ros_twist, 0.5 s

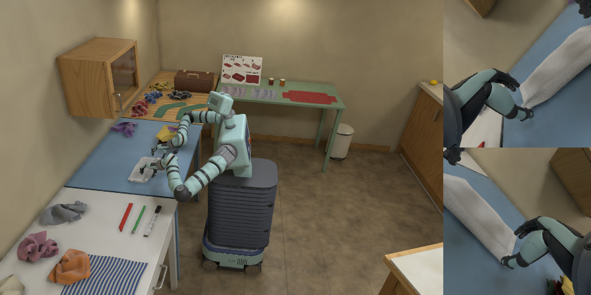R 553 -11 51, 34 1 -94, 94 3 34, 53, tips 13 7 104, 18 72 106, 3 73 105. L 558 194 53, 35 -1 -94, -94 4 -35, 53, tips 12 -7 105, 18 -72 105, 4 -73 105. Base. Camera 13 1661 1227, 6 -84 -54, -99 -10 5

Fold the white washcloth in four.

right_twist: {linear: {x: 0.000, y: 0.001, z: 0.067}, angular: {x: -0.05, y: 0.26, z: 0.38}}
right_gripper: {position: 0.055}
right_thumb: {thumb_x: 0.000, thumb_y: 0.000, thumb_z: 0.000}
right_index: {index_x: 0.000, index_y: 0.000, index_z: 0.000}
right_middle: {middle_x: 0.000, middle_y: 0.000, middle_z: 0.000}
left_twist: {linear: {x: 0.008, y: 0.001, z: 0.064}, angular: {x: 0.06, y: 0.28, z: -0.38}}
left_gripper: {position: 0.055}
left_thumb: {thumb_x: 0.000, thumb_y: 0.000, thumb_z: 0.000}
left_index: {index_x: 0.000, index_y: 0.000, index_z: 0.000}
left_middle: {middle_x: 0.000, middle_y: 0.000, middle_z: 0.000}
cmd_vel: {linear: {x: 0.000, y: 0.000}, angular: {z: 0.000}}
